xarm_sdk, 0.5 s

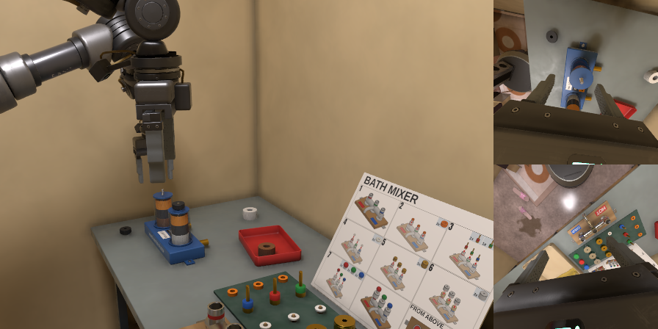R 525 -50 427, 0 0 -100, 0 100 0, 110. L 395 665 187, -1 0 -100, 93 37 0, 76. Base. Camera 630 -770 623, 2 96 -27, 100 -3 -2
right.set_servo_cartesian([524.6, -50.4, 426.6, 180.0, 0.0, -180.0])
right.set_gripper_position(850)
left.set_servo_cartesian([395.1, 664.9, 187.4, -179.8, -0.3, 111.7])
left.set_gripper_position(586)
base.move(0.0, 0.0, 0.0)

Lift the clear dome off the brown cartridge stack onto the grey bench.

right.set_servo_cartesian([524.6, -49.8, 426.7, 180.0, 0.0, -180.0])
left.set_servo_cartesian([412.8, 662.9, 117.3, -180.1, -0.3, 99.9])
